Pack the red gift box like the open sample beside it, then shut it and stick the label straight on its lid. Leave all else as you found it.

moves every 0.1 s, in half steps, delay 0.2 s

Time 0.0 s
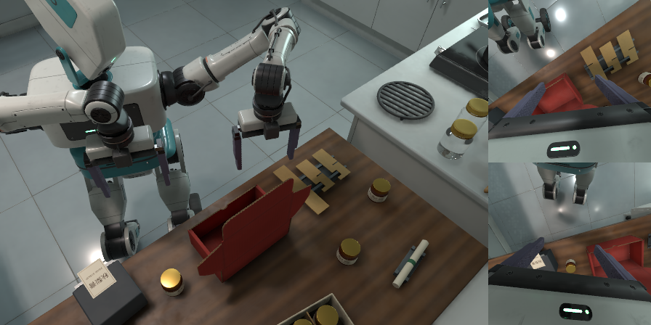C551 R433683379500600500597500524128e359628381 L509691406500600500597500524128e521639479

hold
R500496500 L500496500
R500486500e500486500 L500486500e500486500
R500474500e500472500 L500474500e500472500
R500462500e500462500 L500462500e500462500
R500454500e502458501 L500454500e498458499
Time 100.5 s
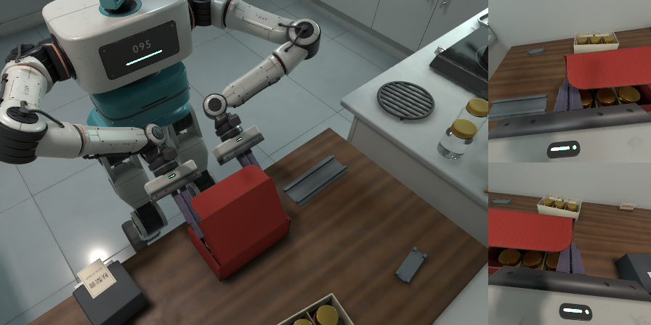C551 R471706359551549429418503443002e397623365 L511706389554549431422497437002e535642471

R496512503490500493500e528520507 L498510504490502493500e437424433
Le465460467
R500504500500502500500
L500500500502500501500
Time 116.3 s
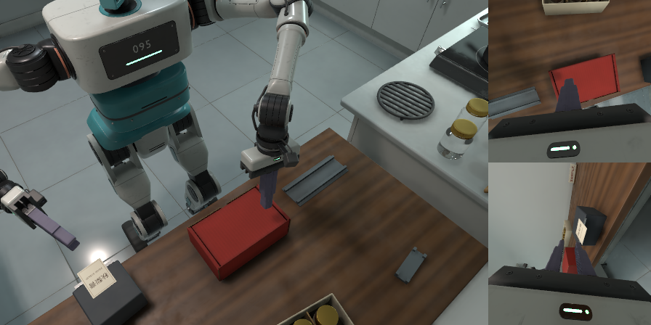C551 R397700351583522449485597516028e293644426 L509697376497598478414486450000e524613462

Re502474474
Re505472471 Le500498500
Re508474470
Re509472469
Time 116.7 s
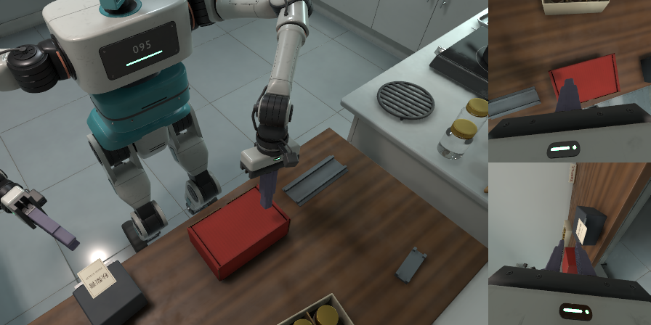C551 R397700351583522449485597517028e294638420 L509697376497598478414486450000e524613462

Re508470470
Re512472468
Re513478469
Re512476470
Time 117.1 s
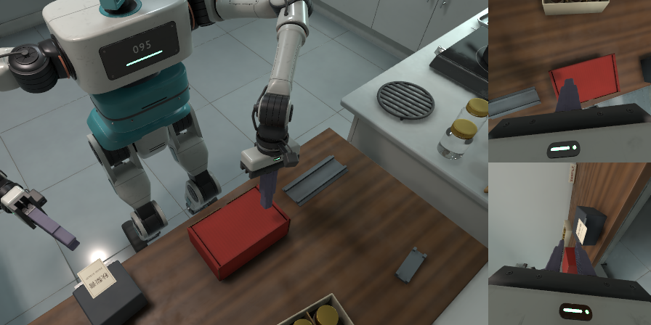C551 R397700351583522449485597517028e296632413 L509697376497598478414486450000e524613462

Re514480471
Re513480473
Re512478475
Re514482476
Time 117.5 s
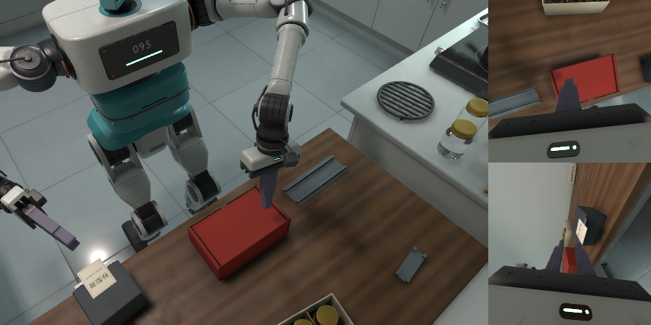C551 R397700351583522449485597516028e299627407 L509697376497598478414486450000e524613462

R501504498e516488472
R503514495497500496500e514508467
R504530491496500496500
R506546487493502492500
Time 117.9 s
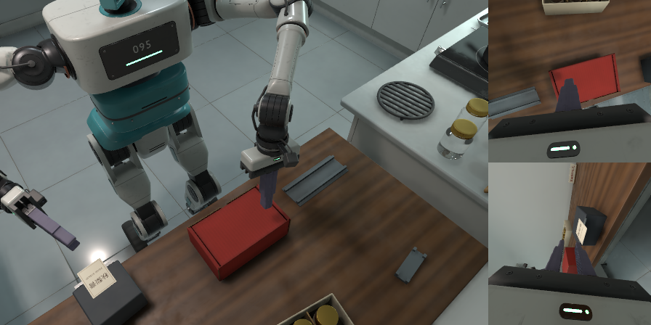C551 R397700351583521449485598516028e302625401 L509697376497598478414486450000e524613462

R510552485491502491500
R514544480492500494500
R518530478495500497500
R521514477
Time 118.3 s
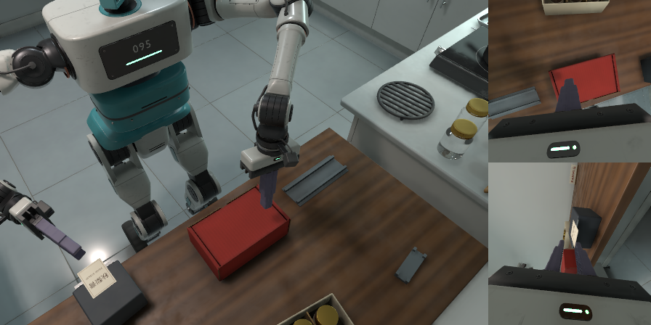C551 R399710348584513448491599511028e306638392 L509697376497598478414486450000e524613462

R521504475
R517500479
R512500486
hold
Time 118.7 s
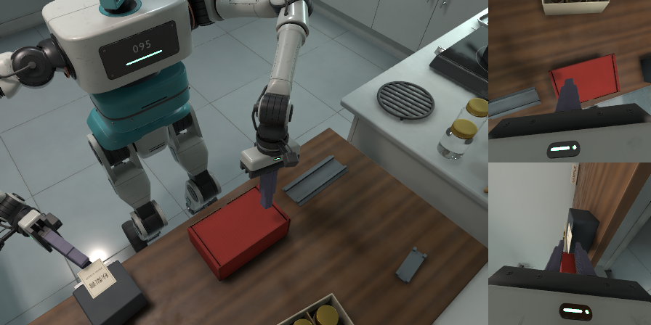C551 R403713343584512447492599509028e308642389 L509697376497598478414486450000e524613462

hold
R500500500500500500472
hold
hold
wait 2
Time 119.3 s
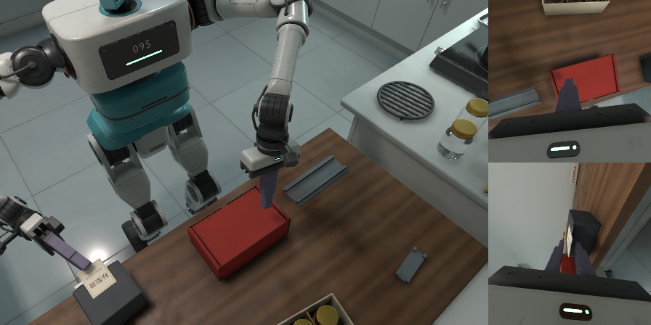C551 R405713341584512447492599509028e308642389 L509697376497598478414486450000e524613462

hold
hold
hold
R499492502504500502500
R499478502505500503500
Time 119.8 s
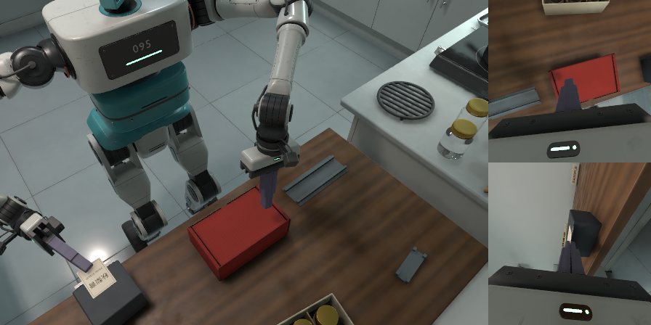C551 R405713341584511447492599509000e308642389 L509697376497598478414486450000e524613462

R499458502506500505500
R503450504506500505500
R524462510504498497500
R550480516499496488500
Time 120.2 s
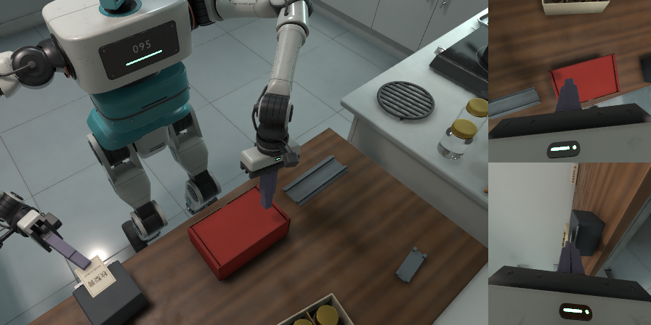C551 R404706342584516448489599513000e305635394 L509697376497598478414486450000e524613462

R580490524496496480500
R599494529495496478500
R605496532497498479500
R606496530496498480500
